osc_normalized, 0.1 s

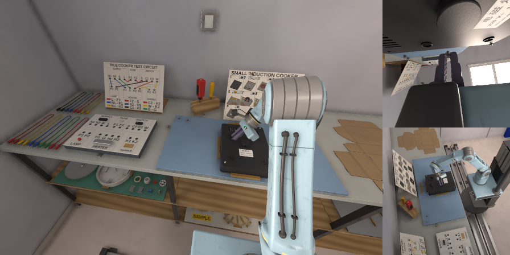R 543 73 104, -18 58 -79, -96 -29 0, 8. Base. Camera 23 198 599, 74 12 -67, 16 -99 0

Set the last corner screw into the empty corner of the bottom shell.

[0.072, 0.033, 0.001, -0.141, -0.064, 0.124, 1.00, 0.000, 0.000, 0.000]
